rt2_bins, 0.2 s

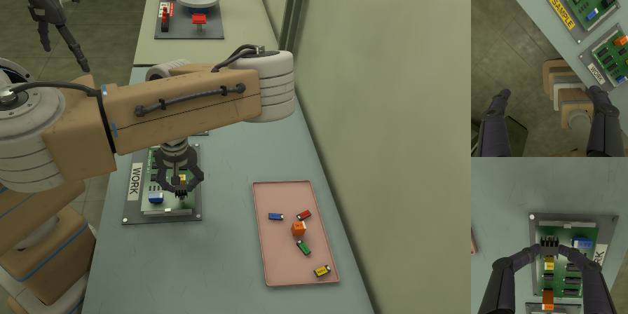R 274 -239 74, 1 -1 -100, -63 78 -1, 23, tips 0 -21 145, 0 19 146. L 310 149 274, 0 0 -100, 0 -100 0, 126, tips 0 75 146, 0 -74 147. Base. Camera -62 -591 724, 57 34 -74, 56 -83 5

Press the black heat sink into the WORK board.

0 128 128 127 128 128 128 238 128 128 128 128 128 128 128 127 128 128 128 128 0 128 128 128 128 128 128 128 128 128
